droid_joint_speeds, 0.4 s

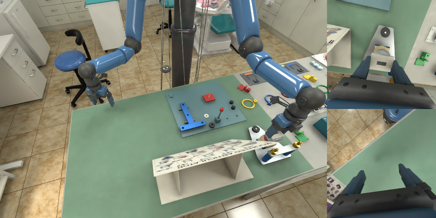R joints 24 15 88 0 -103 -24, 492 -396 86, 0 0 -100, 0 100 0, 94. L joints 26 38 59 0 -96 -2, 592 466 121, 0 0 -100, -40 92 0, 59. Torso joints 789. Base. Camera 1016 54 761, -61 -13 -79, -15 99 -4

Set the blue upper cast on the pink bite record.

[0.00, 0.00, 0.00, 0.00, 0.00, 0.00, 0.00, 0.00, 0.01, -0.07, 0.00, 0.06, 0.00, 0.45, 0.000, 0.000, 0.000, 0.000]
